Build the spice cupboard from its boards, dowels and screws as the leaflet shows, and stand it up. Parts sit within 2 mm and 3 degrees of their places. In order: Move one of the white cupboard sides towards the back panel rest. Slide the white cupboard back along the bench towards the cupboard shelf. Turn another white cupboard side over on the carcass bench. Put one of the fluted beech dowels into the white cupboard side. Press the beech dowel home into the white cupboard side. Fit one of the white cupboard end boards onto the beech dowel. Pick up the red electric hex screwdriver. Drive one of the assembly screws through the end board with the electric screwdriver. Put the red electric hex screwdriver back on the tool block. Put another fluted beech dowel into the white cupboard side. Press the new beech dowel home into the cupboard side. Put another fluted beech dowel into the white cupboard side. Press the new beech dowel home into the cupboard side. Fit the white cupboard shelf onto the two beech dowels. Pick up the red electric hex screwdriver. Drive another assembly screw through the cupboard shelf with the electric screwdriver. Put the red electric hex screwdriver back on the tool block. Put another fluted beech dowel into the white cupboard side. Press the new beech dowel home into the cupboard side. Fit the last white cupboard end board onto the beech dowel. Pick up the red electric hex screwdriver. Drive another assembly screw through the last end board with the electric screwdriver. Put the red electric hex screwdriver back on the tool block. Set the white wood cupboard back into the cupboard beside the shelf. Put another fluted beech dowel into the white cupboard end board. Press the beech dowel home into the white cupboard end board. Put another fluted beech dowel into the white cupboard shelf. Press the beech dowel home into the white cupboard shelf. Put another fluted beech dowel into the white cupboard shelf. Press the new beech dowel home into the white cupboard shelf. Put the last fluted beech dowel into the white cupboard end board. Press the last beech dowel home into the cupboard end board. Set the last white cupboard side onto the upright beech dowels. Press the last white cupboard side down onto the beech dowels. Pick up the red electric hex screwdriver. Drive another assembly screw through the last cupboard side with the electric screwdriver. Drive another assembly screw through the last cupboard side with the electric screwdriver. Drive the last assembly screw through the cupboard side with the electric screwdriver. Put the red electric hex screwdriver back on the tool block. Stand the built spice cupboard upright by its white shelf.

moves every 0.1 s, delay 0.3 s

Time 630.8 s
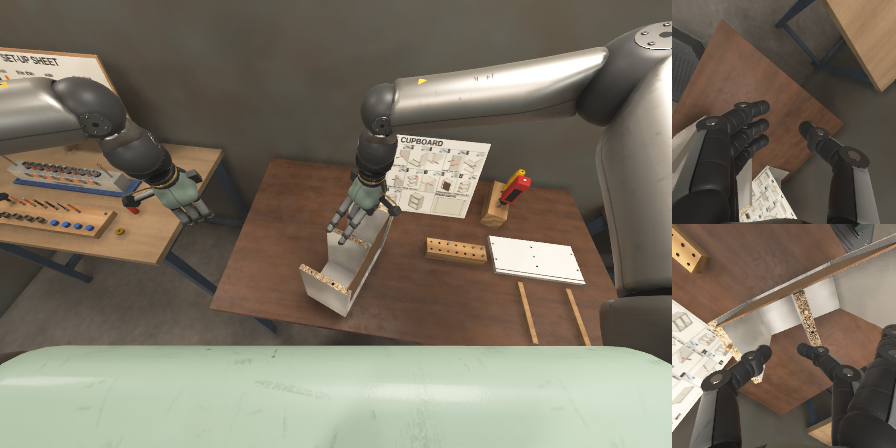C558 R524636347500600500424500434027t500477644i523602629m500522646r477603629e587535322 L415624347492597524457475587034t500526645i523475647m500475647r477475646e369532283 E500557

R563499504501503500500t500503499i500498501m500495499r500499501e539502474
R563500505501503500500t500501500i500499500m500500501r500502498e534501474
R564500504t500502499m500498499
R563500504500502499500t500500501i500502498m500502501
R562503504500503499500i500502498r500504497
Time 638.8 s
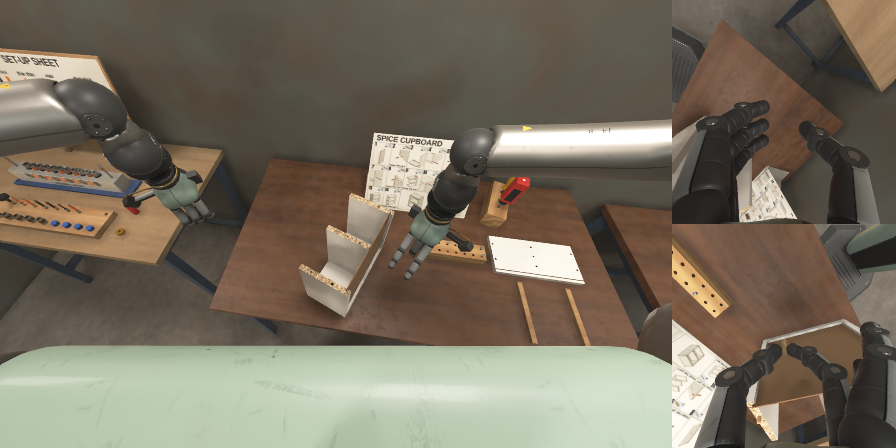C558 R553646327498600497435496424004t500489645i523588640m500510647r477590639e619545305 L414624347492597524457475587034t500526645i523475647m500475647r477475646e369532283 E500557

R444493476499494502500e450496525
R443492476499495502500r500499500e444486522
R446492477499495501500e444488518
R453494479499495501500e452496512
R463495483499496501500e463500507
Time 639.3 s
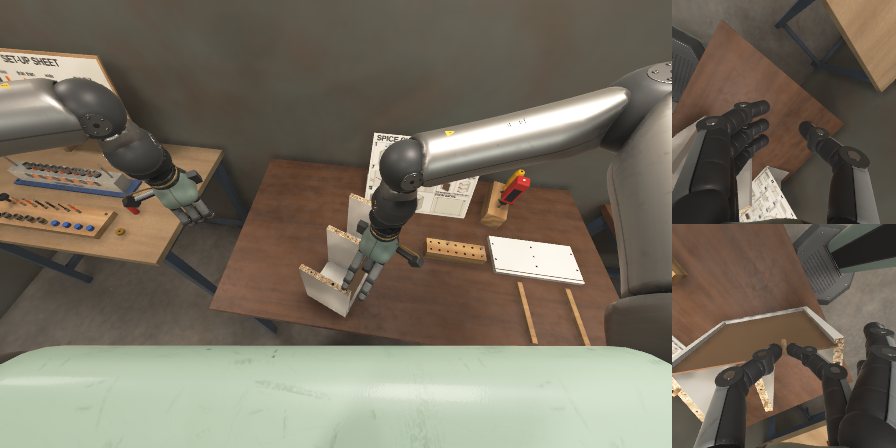C558 R522643314497600495444494418004t500489645i523591638m500510647r477593637e594544321 L414625347492597524457475587034t500526645i523475647m500475647r477475646e369532283 E500557

R475496488500497501500e475501504
R487497493e486500502
R495498497500499501500
hold
hold
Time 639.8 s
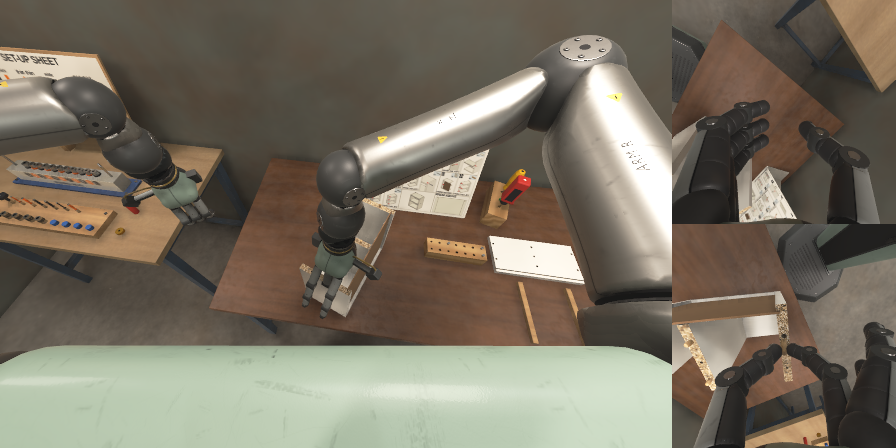C558 R501639305497600494450493414004t500489645i523591638m500510647r477590638e570540327 L415624347492597524457475587034t500526645i523475647m500475647r477475646e369532283 E500557

hold
R502503498501500499500
R502507498503500498500
R502508498503501498500
R502507498503500498500
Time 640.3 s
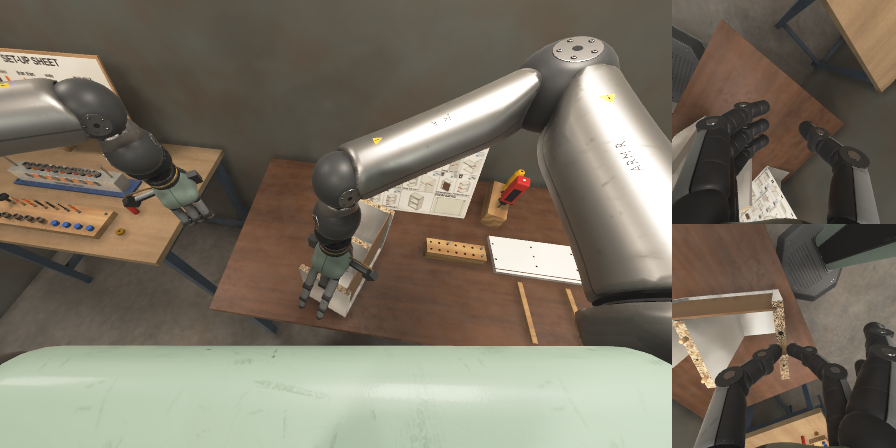C558 R500640305497600493450493413004t500489645i523591638m500510647r477590638e568540327 L415624347492597524457475587034t500526645i523475647m500475647r477475646e369532283 E500557

R502506499502500499500
R501505499
R501504499
R500503499
R500503500
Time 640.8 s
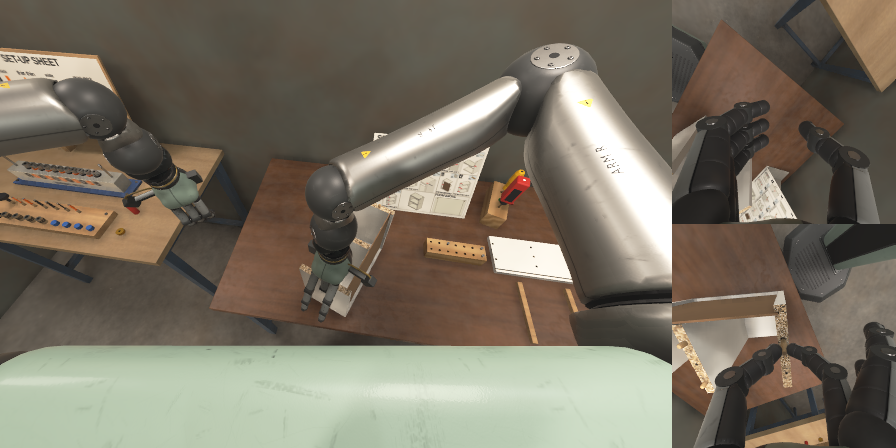C558 R501644305500600498450498413004t500489645i523591638m500510647r477590638e564542327 L415624347492597524457475587034t500526645i523475647m500475647r477475646e369532283 E500557

R500503500
R500504499
R501504499
R501502499
hold
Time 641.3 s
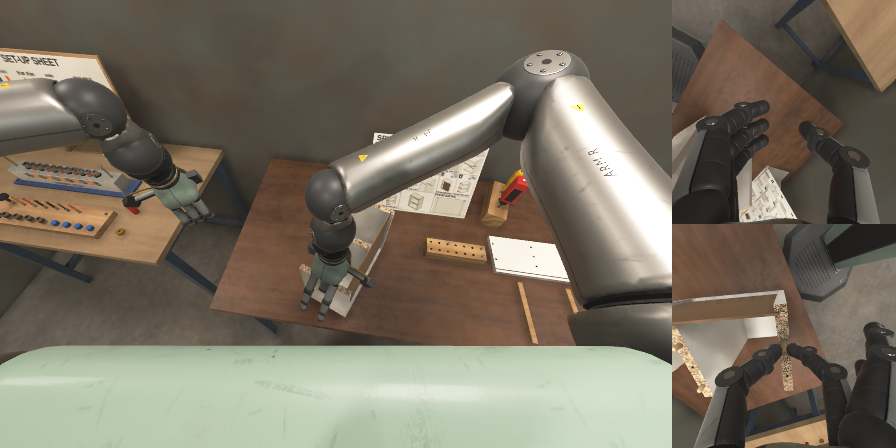C558 R500646305500600498450498414004t500489645i523591638m500510647r477590638e564543327 L415624347492597524457475587034t500526645i523475647m500475647r477475646e369532283 E500557

Rt500505498i500498501m500492497r500498502
Rt500506498i500496502m500491497r500497502
Rt500505498m500493497
Rt500501499i500501500m500498499r500500499
Rt500499500i500503498m500501500r500502498
hold
Rt500499500i500501499m500501500r500502499
Rt500499500m500501500
Rt500496500m500503500
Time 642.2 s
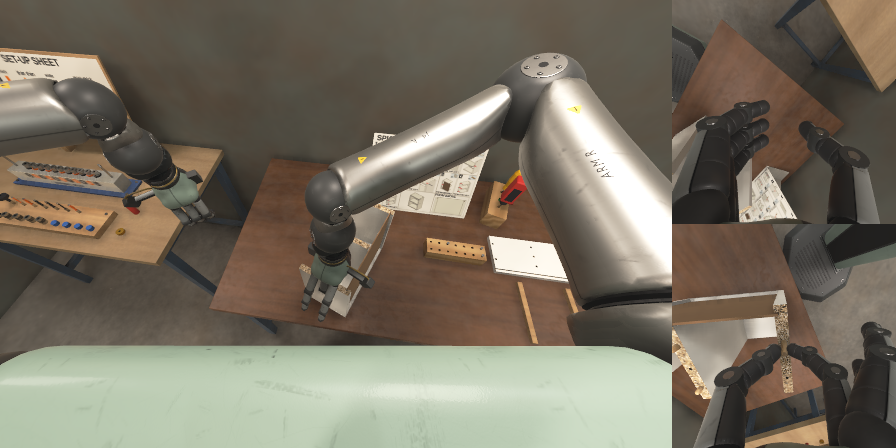C558 R500647305500600498450498414006t500488645i523590639m500511647r477589639e563544328 L415624347492597524457475587034t500526645i523475647m500475647r477475646e369532283 E500557

Rt500493500i500504498m500506500r500504498
Rt500491500i500507495m500509500r500507496
Rt500489500i500508494m500511500r500509494
Rt500488500i500508494m500512500r500507494
hold
Ri500504497m500505500r500503497
Rr500502498
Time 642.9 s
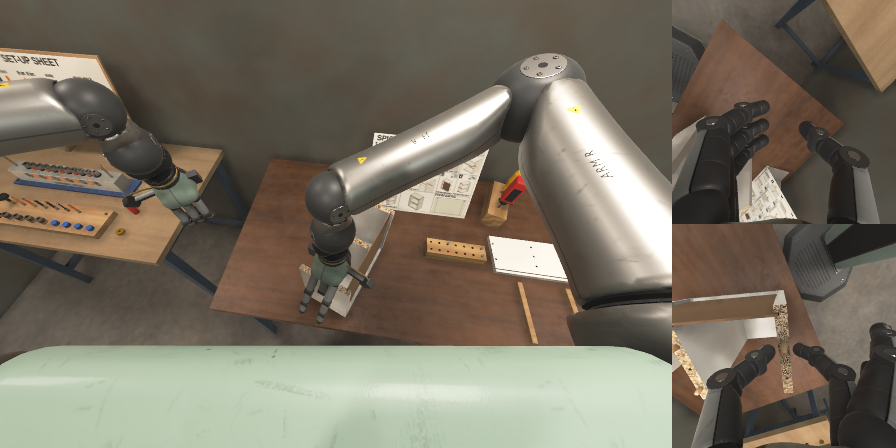C558 R500647305500600498450498413023t500479645i523596634m500520647r477597634e563544328 L415624347492597524457475587034t500526645i523475647m500475647r477475646e369532283 E500557

Rr500502498
Rr500502498
hold
Rr500503498
hold
Rr500504497
Rr500504496
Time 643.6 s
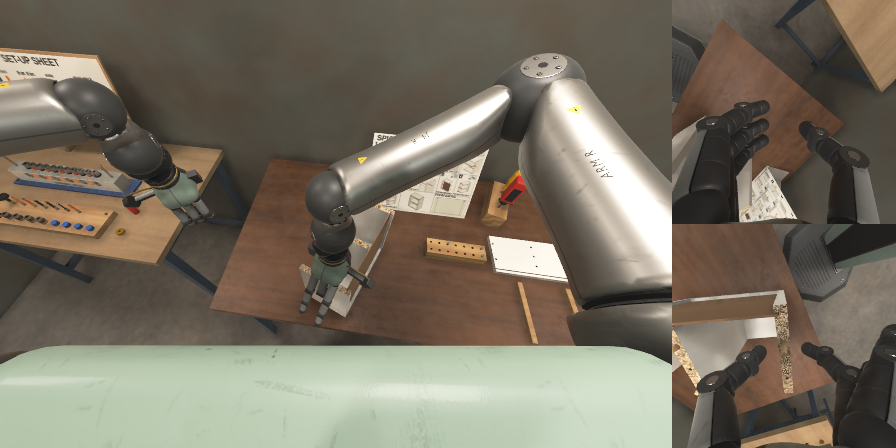C558 R500647305500600498450498413040t500470645i523603629m500528647r477597634e563544328 L415624347492597524457475587034t500526645i523475647m500475647r477475646e369532283 E500557

R501501498501500500500
R501502498r500503497
R501502499501500499500r500502498
R501503499501500499500
R501508499
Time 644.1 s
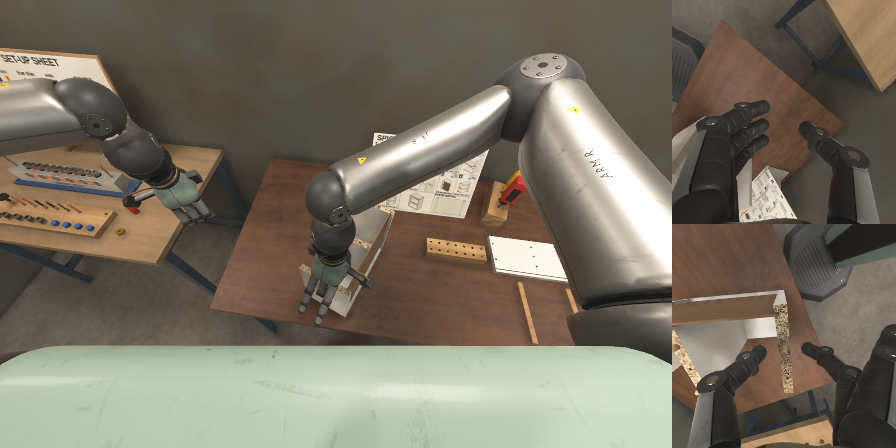C558 R500647305500600498450498413040t500470645i523603629m500528647r477599632e563544328 L415624347492597524457475587034t500526645i523475647m500475647r477475646e369532283 E500557

R501513499
R501519499r500503498
R501523498
R501526499r500504496
R502526499r500503497
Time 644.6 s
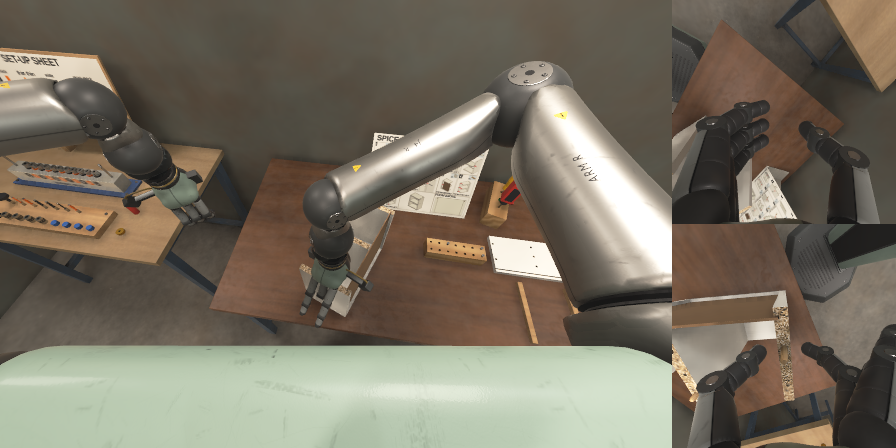C558 R500651305501600499450500413040t500470645i523603629m500528647r477598633e561547328 L415624347492597524457475587034t500526645i523475647m500475647r477475646e369532283 E500557

R502521499e496512499
R501516499
R501512499
R501510498
R501509499
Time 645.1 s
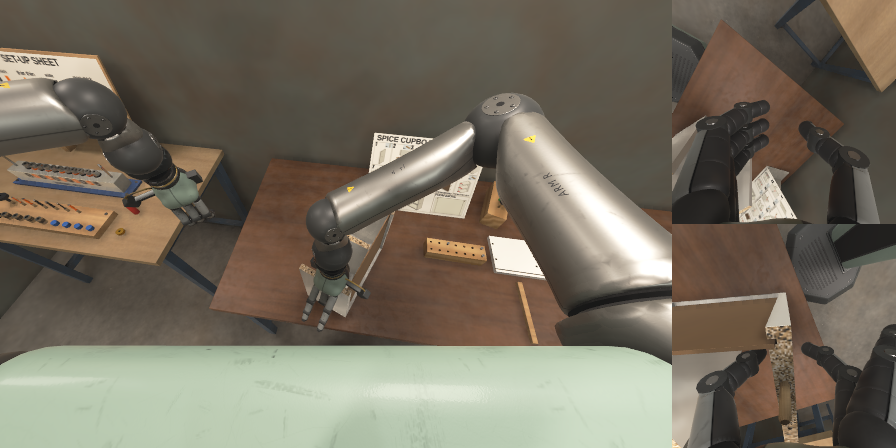C558 R500665305501600499450500413040t500470645i523603629m500528647r477602630e560556327 L415624347492597524457475587034t500526645i523475647m500475647r477475646e369532283 E500557

R501509499
R501509499
R502510499
R502511499
R502512499
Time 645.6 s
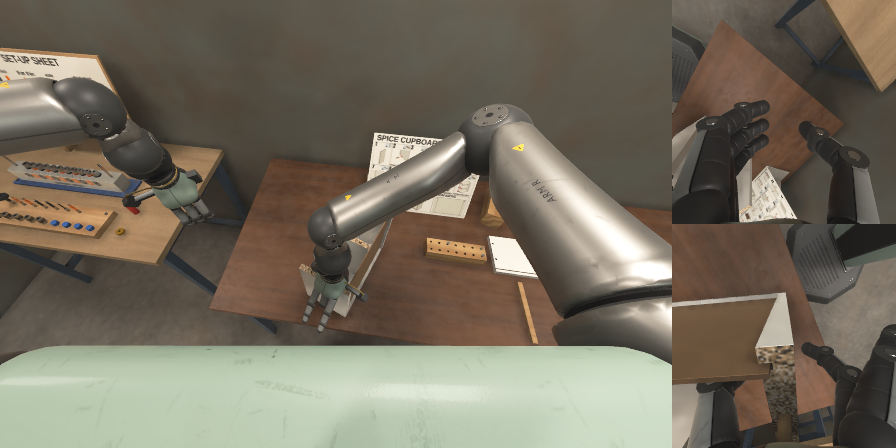C557 R500670305501600500450500413040t500470645i523603629m500528647r477602629e559560327 L415624348492597524457475587034t500526645i523475647m500475647r477475646e369532283 E500557

R502512499
R502513498
R502514498
R503515499
R503515499
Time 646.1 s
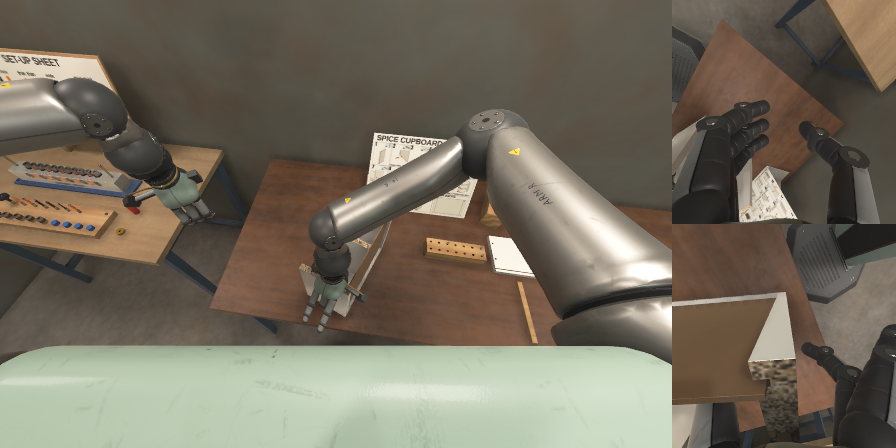C557 R500672306500600500450500413040t500470645i523603629m500528647r477602629e559562328 L415624348492597525457475587034t500526645i523475647m500475647r477475646e369532284 E500557

R503516499
R503516498
hold
R503515499
hold
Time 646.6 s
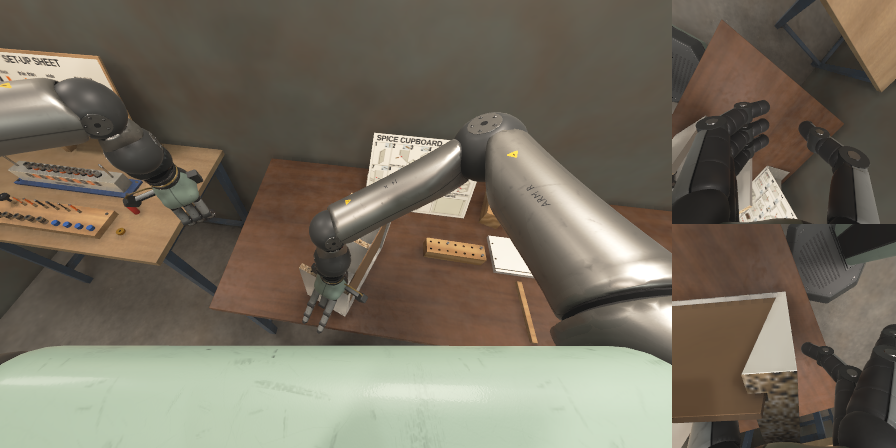C557 R500674306500600500450500413040t500470645i523603629m500528647r477602629e559563328 L414624348492597525457475587034t500526645i523475647m500475647r477475646e369532284 E500557

hold
R503507498
R503499498
R502489499
R502476498
R501462497e503471503
R501455497
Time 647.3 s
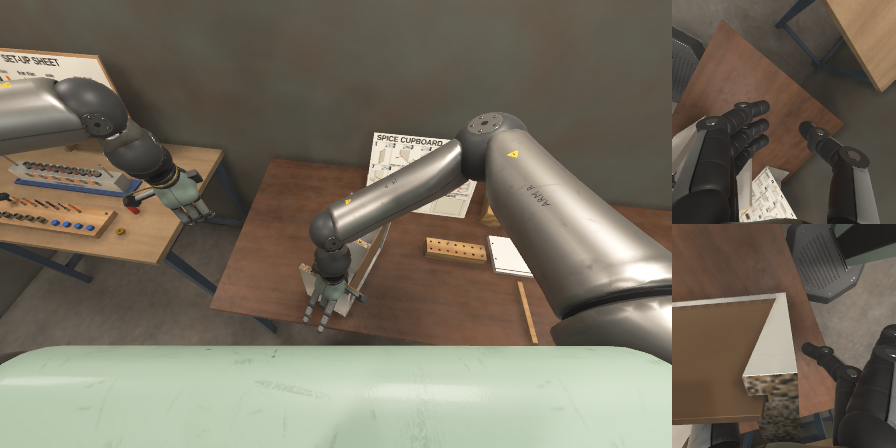C557 R500673306500600499450500413040t500470645i523603629m500528647r477602629e559562327 L415624348492597524457475587034t500526645i523475647m500475647r477475646e369532283 E500557

R501455498
R501458499
R501467500
R501479500
R501490499
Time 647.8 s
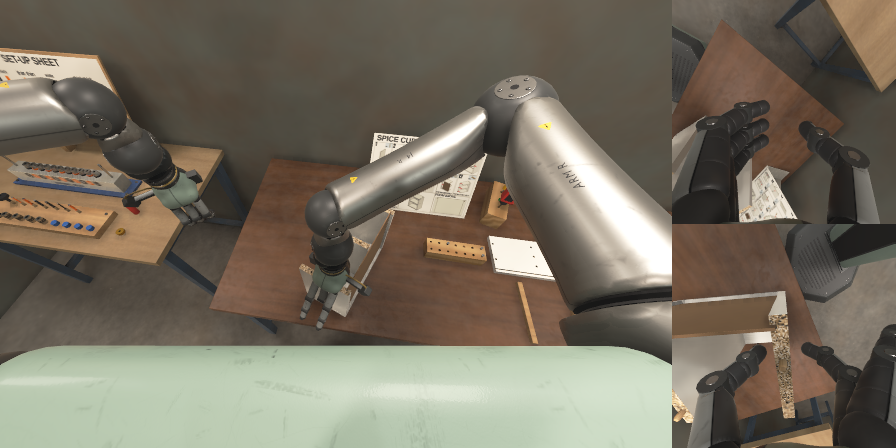C557 R500654305500600500450500413040t500470645i523603629m500528647r477602629e561549328 L415624347492597525457475587034t500526645i523475647m500475647r477475646e369532283 E500557

hold
hold
hold
R501488499t500505500m500496500e498483498
R501477499t500506500m500494500e496468495
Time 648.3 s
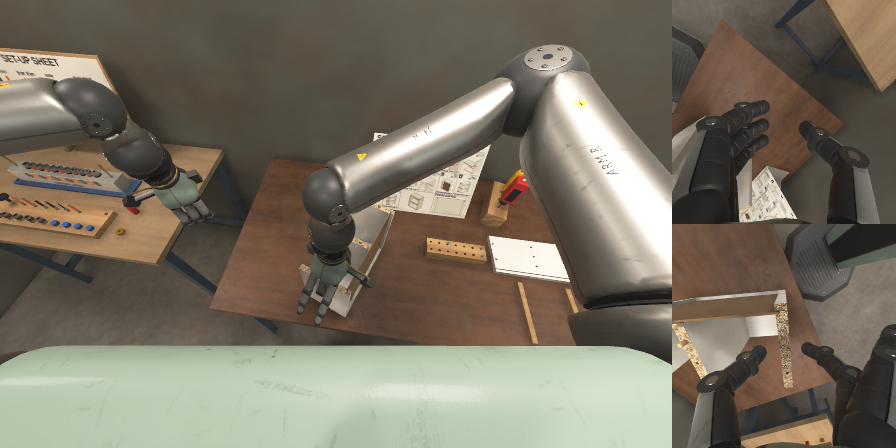C558 R500644305501600499450500413040t500470645i523603629m500528647r477602629e562542327 L415624347492597524457475587034t500526645i523475647m500475647r477475646e369532283 E500557

R500476498e499471495
R501482497t500506500m500494500e503485497
R501489499t500503499m500497499e504494499
Rt500506498i500498502m500492497r500497503
Rt500501500i500500499m500499500r500501500
